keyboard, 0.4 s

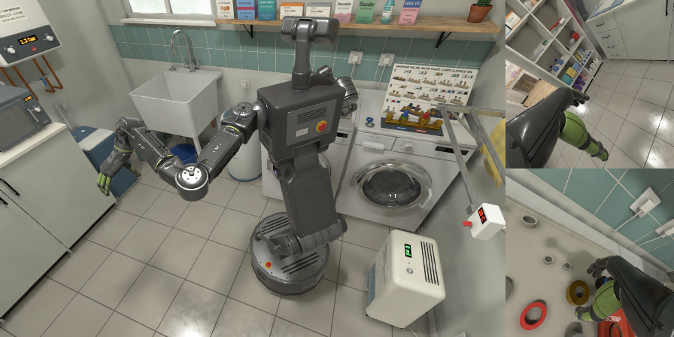R 439 786 1531, -1 100 0, 61 1 79, 70, tips 15 5 124, 24 89 125, 6 89 125, -10 40 66, -21 39 59. L -513 617 615, 1 100 0, 80 -1 60, 96, tips 15 12 123, 21 -106 124, 4 -106 125, -13 -107 122, -28 -104 102. Base. Camera 1700, -4 68 73, 100 5 0

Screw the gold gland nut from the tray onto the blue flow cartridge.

R> f2
